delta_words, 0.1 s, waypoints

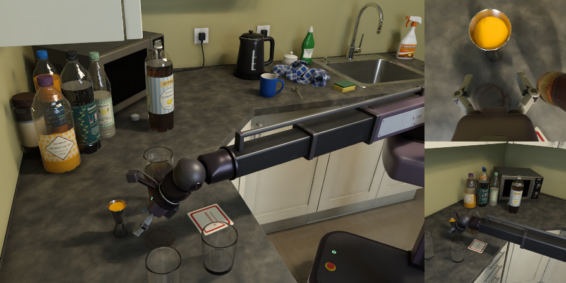R -161 610 658, -63 77 3, 6 0 100, 70. Camera 648, 2 50 87, 100 -3 0

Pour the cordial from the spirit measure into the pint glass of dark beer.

R left 31 away 4 tipleft 1
